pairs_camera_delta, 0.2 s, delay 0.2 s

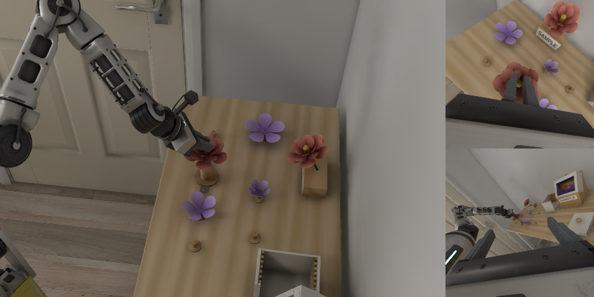R -384 302 946, 73 -47 49, 59 80 -11, 110. L -41 -11 1425, 59 28 75, 40 70 -59, 13. Base. Camera 1221, 1 -64 -77

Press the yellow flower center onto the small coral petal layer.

L: position x=+0 y=+7 z=+8 grip=-13
